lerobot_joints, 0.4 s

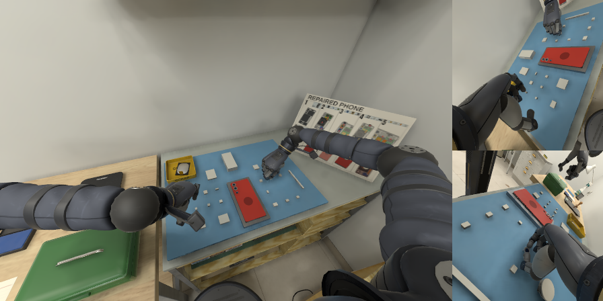R joints 75 57 -95 73 128 -77 -104, 493 -322 897, -2 4 -100, -33 94 5, 3, tips 18 33 106, 18 59 107, 7 44 73, -9 40 64, -21 39 58. L joints 86 36 -94 141 47 -79 78, 369 32 1014, 0 0 -100, -86 51 0, 28, tips 16 -17 107, 16 -77 107, 6 -43 74, -10 -40 66, -21 -39 60. Torso joints 741. Base. Camera 131 -20 1458, 71 -18 -68, -24 -97 0
{"right_j1.pos": 74.9, "right_j2.pos": 57.0, "right_j3.pos": -94.7, "right_j4.pos": 73.2, "right_j5.pos": 127.9, "right_j6.pos": -77.0, "right_j7.pos": -103.9, "right_grip.pos": 4, "right_thumb_x.pos": 17.5, "right_thumb_y.pos": 33.0, "right_thumb_z.pos": 106.0, "right_index_x.pos": 18.2, "right_index_y.pos": 59.3, "right_index_z.pos": 107.4, "right_middle_x.pos": 6.6, "right_middle_y.pos": 43.7, "right_middle_z.pos": 72.8, "right_ring_x.pos": -9.5, "right_ring_y.pos": 40.2, "right_ring_z.pos": 64.1, "right_little_x.pos": -21.2, "right_little_y.pos": 39.2, "right_little_z.pos": 58.0, "left_j1.pos": 86.1, "left_j2.pos": 36.3, "left_j3.pos": -94.4, "left_j4.pos": 140.7, "left_j5.pos": 46.9, "left_j6.pos": -78.7, "left_j7.pos": 78.1, "left_grip.pos": 29, "left_thumb_x.pos": 16.4, "left_thumb_y.pos": -17.0, "left_thumb_z.pos": 106.5, "left_index_x.pos": 16.3, "left_index_y.pos": -76.6, "left_index_z.pos": 107.4, "left_middle_x.pos": 6.0, "left_middle_y.pos": -43.5, "left_middle_z.pos": 74.4, "left_ring_x.pos": -10.0, "left_ring_y.pos": -40.1, "left_ring_z.pos": 66.0, "left_little_x.pos": -21.1, "left_little_y.pos": -38.9, "left_little_z.pos": 59.9, "t1.pos": 741.3, "forward.pos": 0.0, "left.pos": 0.0, "turn_left.pos": 0.0}

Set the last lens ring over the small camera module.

{"right_j1.pos": 75.3, "right_j2.pos": 57.3, "right_j3.pos": -94.5, "right_j4.pos": 73.6, "right_j5.pos": 127.8, "right_j6.pos": -77.4, "right_j7.pos": -103.4, "right_grip.pos": 0, "right_thumb_x.pos": 18.0, "right_thumb_y.pos": 35.9, "right_thumb_z.pos": 105.0, "right_index_x.pos": 19.0, "right_index_y.pos": 56.1, "right_index_z.pos": 106.3, "right_middle_x.pos": 6.6, "right_middle_y.pos": 43.7, "right_middle_z.pos": 68.9, "right_ring_x.pos": -9.9, "right_ring_y.pos": 40.5, "right_ring_z.pos": 60.2, "right_little_x.pos": -21.0, "right_little_y.pos": 39.8, "right_little_z.pos": 54.5, "left_j1.pos": 86.2, "left_j2.pos": 36.3, "left_j3.pos": -94.4, "left_j4.pos": 140.8, "left_j5.pos": 46.9, "left_j6.pos": -78.7, "left_j7.pos": 78.1, "left_grip.pos": 29, "left_thumb_x.pos": 16.2, "left_thumb_y.pos": -17.0, "left_thumb_z.pos": 106.2, "left_index_x.pos": 16.4, "left_index_y.pos": -76.5, "left_index_z.pos": 107.3, "left_middle_x.pos": 5.9, "left_middle_y.pos": -44.0, "left_middle_z.pos": 74.0, "left_ring_x.pos": -10.0, "left_ring_y.pos": -40.9, "left_ring_z.pos": 65.1, "left_little_x.pos": -20.7, "left_little_y.pos": -38.8, "left_little_z.pos": 60.0, "t1.pos": 741.3, "forward.pos": 0.0, "left.pos": 0.0, "turn_left.pos": 0.0}
